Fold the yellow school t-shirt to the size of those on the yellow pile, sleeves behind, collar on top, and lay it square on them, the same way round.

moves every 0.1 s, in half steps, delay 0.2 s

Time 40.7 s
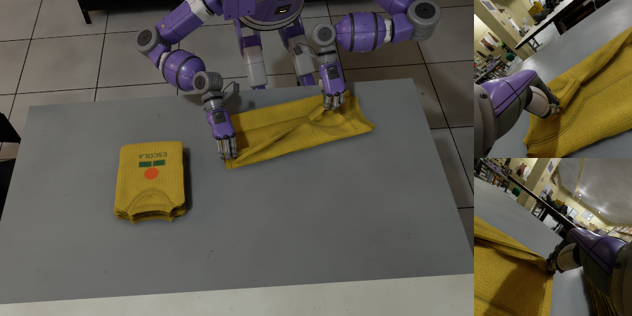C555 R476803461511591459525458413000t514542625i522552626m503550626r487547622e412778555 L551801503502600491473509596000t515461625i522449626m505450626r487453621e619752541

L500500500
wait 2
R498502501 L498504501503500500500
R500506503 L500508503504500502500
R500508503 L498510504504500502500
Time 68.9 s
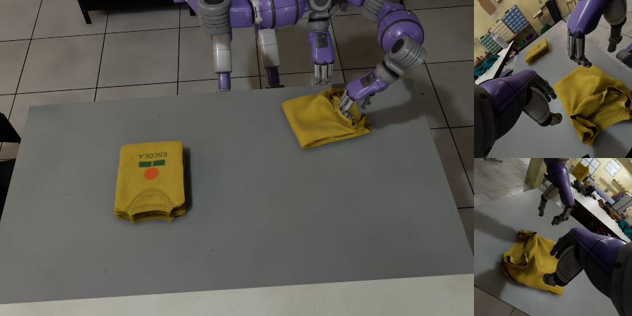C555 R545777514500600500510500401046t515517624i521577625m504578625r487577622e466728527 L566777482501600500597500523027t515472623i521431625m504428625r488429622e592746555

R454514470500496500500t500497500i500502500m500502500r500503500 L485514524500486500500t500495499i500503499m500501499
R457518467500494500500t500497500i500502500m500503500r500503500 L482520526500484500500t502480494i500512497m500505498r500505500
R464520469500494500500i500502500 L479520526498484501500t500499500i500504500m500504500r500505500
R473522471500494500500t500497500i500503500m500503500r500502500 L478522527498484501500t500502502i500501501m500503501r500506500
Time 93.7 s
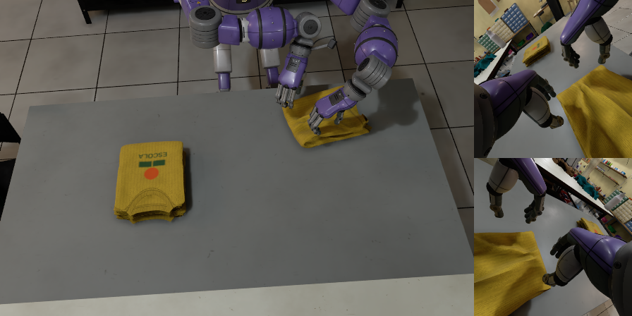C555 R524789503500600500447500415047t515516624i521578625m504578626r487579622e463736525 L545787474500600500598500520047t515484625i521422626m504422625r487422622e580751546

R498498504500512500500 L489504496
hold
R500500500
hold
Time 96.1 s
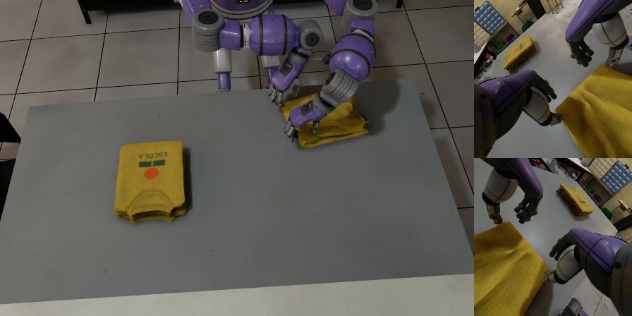C555 R520795506508599506418510443034t515523624i521572626m504572625r487572622e463739524 L531795474511599501599489505035t515478625i521428625m504428625r487428622e572744540

R496528501502510496500 L491528502499506496500
R496538501502510496500 L490538503501504494500
R497542502502506496500 L493542500500502497500
R498538501 L496538501
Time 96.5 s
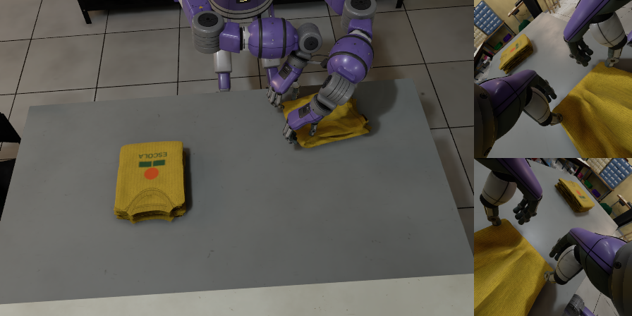C555 R519800507511599507415513448034t515522624i521571625m504572625r487572622e462742524 L529800474513599500599487502035t515478625i521428625m504429625r487428622e571744539

R500530500 L498528501500502500500
R500518500 L500520500
R500512500 L502512499
L500506500
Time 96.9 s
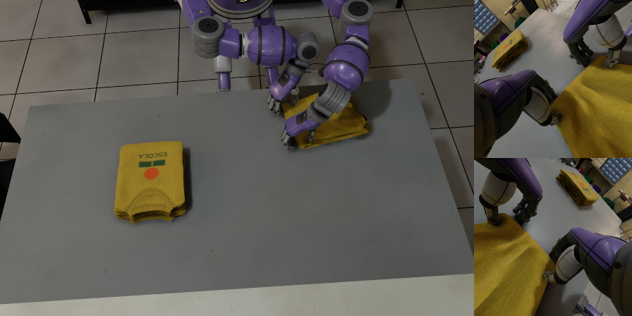C555 R519807507512599507415514449034t515522624i521571625m504572625r487572622e462746524 L528807474514599500599486501034t515478625i521428625m504429625r487428622e570748539

hold
Ri500501500
hold
Rt500502500i500498500m500497500r500496500 L503504500t500496500i500503500m500503500r500504500
R503502500t500504500i500496500m500495500r500494500 L504504499t500495500i500505500m500505500r500505500
R504502502m500495500r500494500 L504504499t500495500r500505500
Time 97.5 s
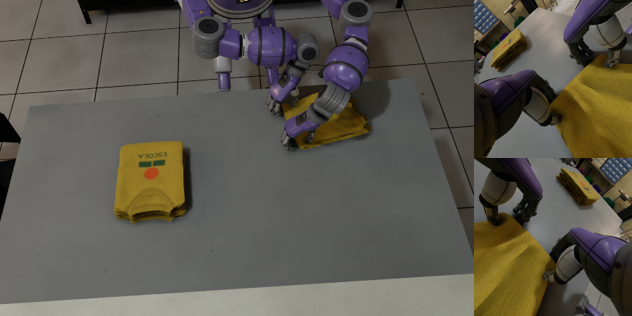C555 R519807507512599507415514449034t515522624i521571625m504571625r487571622e462746524 L528807474514599500599486501034t515478625i521429625m504429625r487428622e570748539

R504502502t500504500i500496500m500495500r500494499 L504504499t500495500i500505500m500505500r500505500
R504502502t500504500i500496500m500495500r500494500 L506506501t500494500i500505500m500505500r500505500
R504502502i500496500m500495500r500494500 Li500505500r500505500
R504502502t500504500i500496500m500495500r500495500 L506506501t500494500i500505500m500505500r500506500
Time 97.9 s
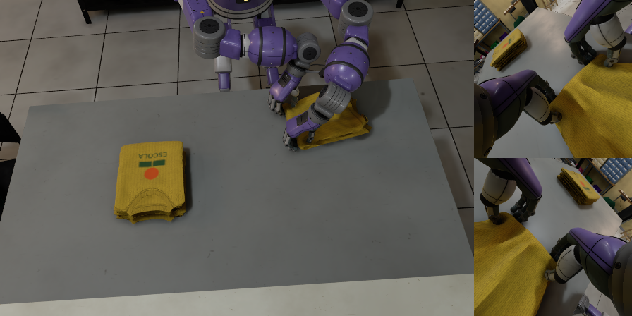C555 R520807507512599507415514449025t515526624i521567625m504566625r487565622e463746525 L529807474514599500599486501025t515475625i521434625m504435625r487434622e570748539

R503502500t500504500i500496500m500495500r500494500 Lt500493499i500505500m500505500r500506500
R503502500t500504500i500496500m500495500r500494500 L506506501t500493499i500506500m500505500r500506500
R504502502t500504500i500495500m500495500r500494500 L506508501t500497499i500506500m500505500r500506500
R504502502t500505500i500495500m500495500r500494500 L506508501i500507500m500505500r500506500
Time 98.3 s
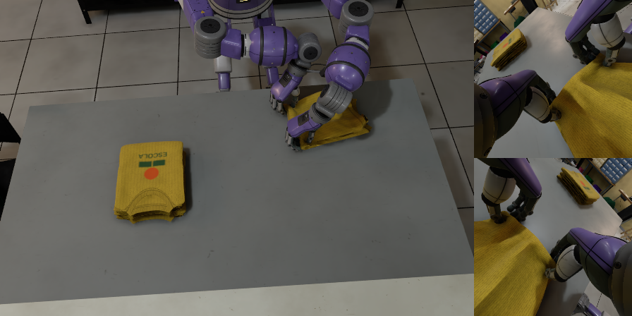C555 R521807508512599507415514449017t515529624i521562625m504560625r487558622e463747525 L530807474514599500599486501017t515472625i521439626m504440625r487441622e570748539

R504504502t500505500i500495500m500494500r500494500 L506508501i500507500m500506500r500506500
R504504502t500506500i500494500m500494500r500494500 L506508501i500508499m500506500r500506500
R506504501t500506499i500493499m500494499 L507508500i500509498m500506500r500506500
R506504501t500507499i500492499m500493499 L508508501i500508498m500507500
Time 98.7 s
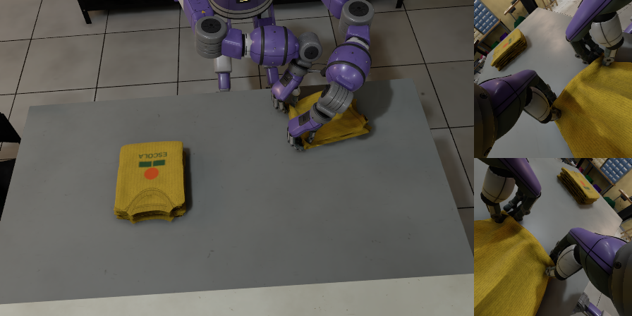C555 R521807508512599507415514449009t515532625i521559626m504555626r487550622e464747525 L530807474514599500599486501011t515471625i521444627m504445626r487448622e571748539

Rt500502500i500492499 Lt500496500i499505499m500502499
Ri500492499 Lt502478494i498514495m500506496
Rt500504499i500494498m500496498 L504508499t504462484i497523489m501511493
Rt502523492i498487494m501491495 Lt506454476i497527485m501514492
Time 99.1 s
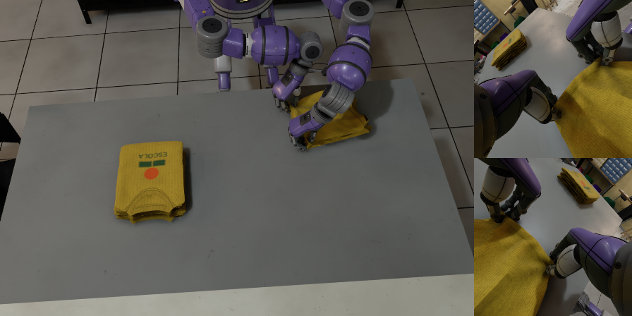C555 R522807508512599507415514449005t515533625i521554627m504551627r487547622e464747525 L531807474514599500599486501008t515472625i521449626m504449626r487453622e571748540

Rt504539482i497479489m501487492 Lt506455476
Rt506547473i497473485m502484490
Rt506546474i498473486 Li496528484m500514492
Rm499483490 Lt505456476
